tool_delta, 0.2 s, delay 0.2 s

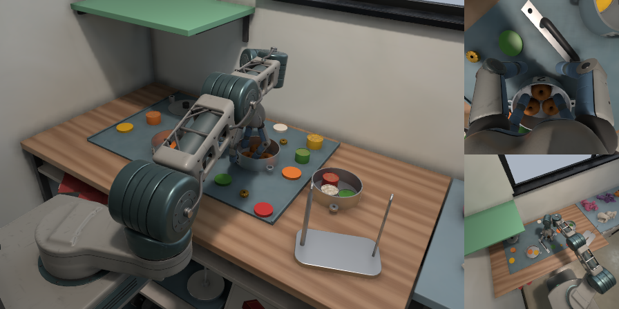R 33 612 958, -15 99 -6, 35 11 93, 78, tips 0 -48 157, 48 0 157, 0 49 157, -49 0 157. Base. Camera 667, 1 55 84, 100 -2 0

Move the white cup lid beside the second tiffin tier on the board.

R505495460500500500501i500500500m500500500r499500500 B500500500
